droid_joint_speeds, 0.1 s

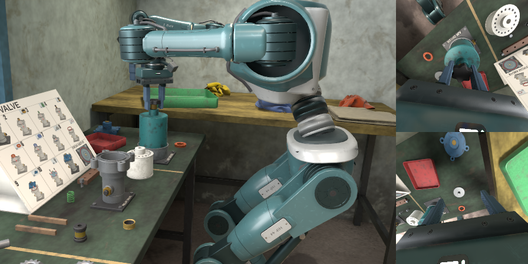R joints 89 50 -80 80 -92 99 -142, 530 -323 875, 0 0 -100, -14 -99 0, 85. L joints 86 -1 -89 85 86 -90 -143, 402 -95 813, 0 -1 -100, 74 67 -1, 38. Torso joints 264. Base. Camera 77 1071 1057, 14 -95 -26, -99 -16 5

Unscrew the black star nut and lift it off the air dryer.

[-0.02, 0.00, -0.01, 0.01, -0.01, -0.03, 0.00, 0.23, -0.01, 0.03, -0.02, 0.00, 0.05, 0.07, 2.01, 0.70, 0.013, 0.000, 0.000, 0.00]
